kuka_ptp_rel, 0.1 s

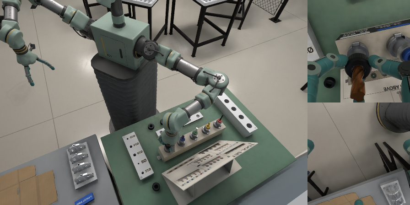R joints -25 134 20 118 -78 75 107, 397 -335 318, 0 0 -100, 0 100 0, 142, tips 0 -82 147, 71 41 147, -71 41 147. L joints 47 88 -57 114 -126 98 160, 341 486 142, 0 0 -100, -96 29 0, 35, tips 0 25 146, 23 -14 146, -22 -12 147. Torso joints 415. Base. Camera 724 598 1044, -52 -28 -80, -49 87 1

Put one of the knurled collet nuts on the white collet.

L: PTP_REL {A1 0.03, A2 -0.03, A3 -0.02, A4 0.05, A5 -0.13, A6 0.11, A7 -10.50}
L: GRIP(20.4)
